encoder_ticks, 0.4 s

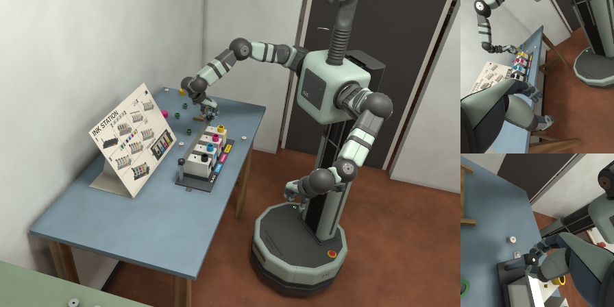R joints 109 4 13 60 70 -82 122, 472 -262 937, 0 0 -100, -100 7 0, 21, tips 12 22 104, 20 56 106, 5 57 105, -9 36 46. L joints 137 44 -16 72 -35 -73 -98, 454 429 1011, 0 0 -100, 0 100 0, 39, tips 13 -14 105, 20 -65 105, 5 -65 105, -8 -34 56. Torso joints 758. Base. Camera 1070 1144 1864, -37 -72 -59, -91 41 7
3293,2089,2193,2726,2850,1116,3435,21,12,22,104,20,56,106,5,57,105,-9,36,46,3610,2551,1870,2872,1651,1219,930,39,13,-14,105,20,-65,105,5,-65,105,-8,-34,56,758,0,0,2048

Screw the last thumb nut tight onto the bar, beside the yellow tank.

3305,2082,2189,2748,2824,1129,3435,24,12,21,104,20,57,106,5,58,105,-9,36,46,3609,2553,1871,2870,1651,1217,930,38,13,-14,105,20,-65,105,5,-65,105,-8,-34,56,758,0,0,2048
